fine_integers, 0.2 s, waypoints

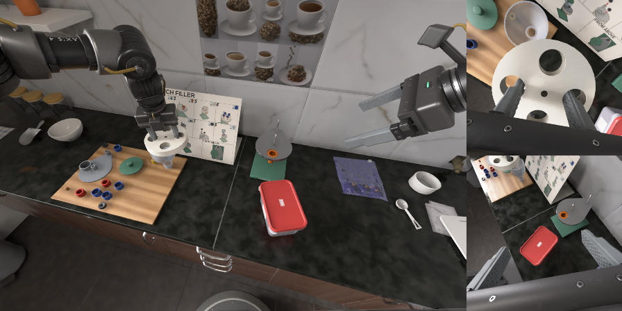R 428 -262 465, 41 49 -77, 83 -55 9, 110. L 602 215 266, 8 1 -100, 14 -99 0, 58. Base. Camera 129 -3 708, 66 -1 -75, -1 -100 0
42754,-26217,46543,-23944,-13403,-9290,11000,60197,21501,26576,-31232,-2266,-1301,5812,0,0,0

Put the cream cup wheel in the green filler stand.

42723,-26075,46595,-23944,-13415,-9290,11000,60617,20774,26962,-31185,-2672,-1159,1989,1,0,-3
